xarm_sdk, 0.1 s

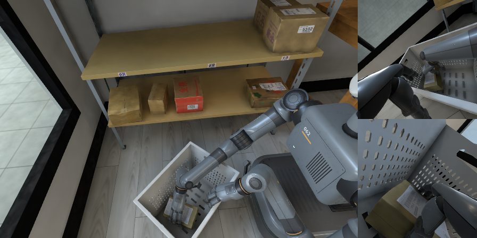R 632 5 85, 4 8 -100, 40 91 9, 96, tips 17 -12 121, 30 115 117, 6 112 122, -18 112 119. L 435 35 338, 0 0 -100, -100 0 0, 96, tips 17 13 122, 29 -106 123, 6 -107 125, -18 -107 121. Camera 589 321 1176, 0 -68 -73, -100 7 -7
right.set_servo_cartesian([632.5, 4.6, 85.3, 174.6, 0.4, 156.1])
right.set_gripper_position(850)
right.move_thumb(16.5, -11.7, 121.0)
right.move_index(30.1, 115.4, 117.4)
right.move_middle(5.6, 111.5, 122.2)
right.move_ring(-18.5, 111.7, 119.1)
left.set_servo_cartesian([434.6, 34.7, 337.6, 180.0, 0.0, -90.0])
left.set_gripper_position(850)
left.move_thumb(16.9, 12.6, 122.0)
left.move_index(29.1, -106.0, 123.5)
left.move_middle(5.6, -106.9, 124.6)
left.move_ring(-18.0, -107.0, 121.0)

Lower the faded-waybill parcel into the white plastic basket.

right.set_servo_cartesian([632.5, 4.6, 81.1, 174.6, 0.4, 156.1])
right.set_gripper_position(832)
right.move_thumb(15.5, 5.6, 123.9)
right.move_index(33.1, 110.4, 119.4)
right.move_middle(4.6, 106.1, 122.5)
right.move_ring(-19.4, 102.5, 122.1)
left.set_servo_cartesian([433.8, 35.3, 332.5, 180.0, 0.0, -90.0])
